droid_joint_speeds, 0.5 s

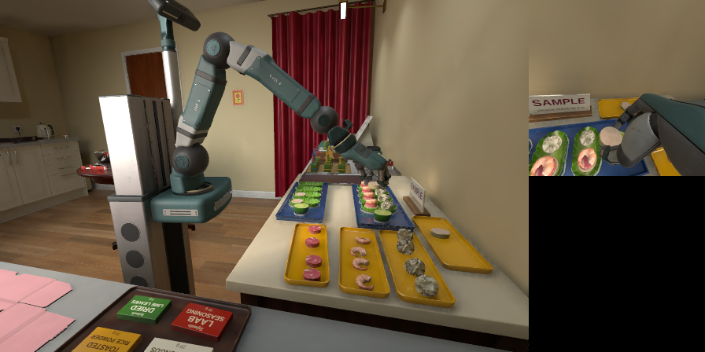R joints 7 17 114 8 46, 629 -34 109, 26 41 -88, 74 -67 -9, 20, tips 16 21 124, 15 70 125, 6 43 69. Torso joints 519. Base. Camera 424 -799 314, -15 96 -23, 99 14 -4

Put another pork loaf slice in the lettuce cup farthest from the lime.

[-0.35, -0.25, 0.34, -0.01, 0.11, 0.94, 0.000, 0.000, 0.000, 0.000, 0.000, 0.000, 0.000, 0.000, 0.000, 0.000, 0.000, 0.000, 0.000]
